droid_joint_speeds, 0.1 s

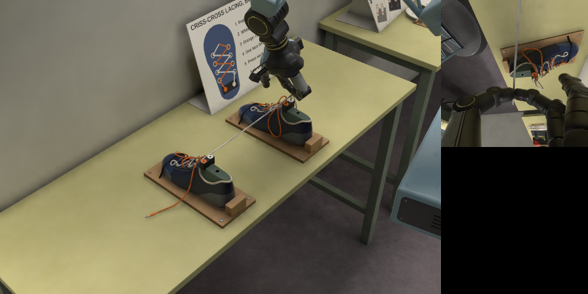R joints -5 44 -24 116 -9 28 22, 570 -238 212, -17 -32 -93, 88 -47 0, 0, tips 0 -12 158, 30 96 176, 0 7 161, -30 96 176. Torso joints 694. Base. Camera 59 969 1087, 41 -66 -63, -86 -52 -2

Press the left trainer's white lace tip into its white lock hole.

[0.59, -0.22, 0.50, 0.09, 0.81, -0.18, -0.84, 1.00, 0.000, 0.011, -0.003, 0.000, 0.000, 0.000, 0.000, 0.000, 0.000, 0.000, 0.000, 0.000, -0.006, 0.000, 0.000, 0.00]
